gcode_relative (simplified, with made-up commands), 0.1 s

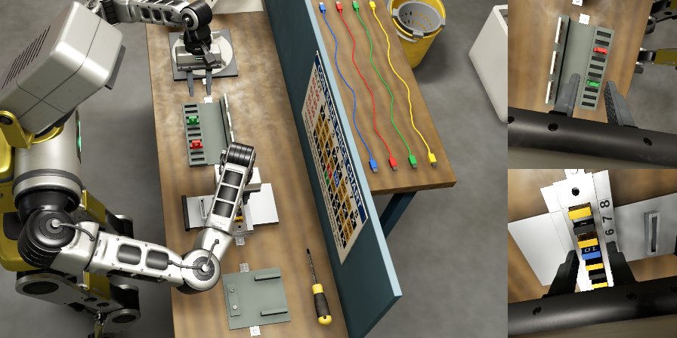R 451 -27 872, 0 0 -100, -100 2 0, 38. L 395 244 1002, 0 -33 -94, -100 2 0, 34. Base. Camera 269 -711 2166, 16 51 -85, 98 -18 8

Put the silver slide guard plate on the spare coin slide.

T1 G91 G1 X0.0 Y0.0 Z0.0 A0.0 B0.0 C0.0 S53.4
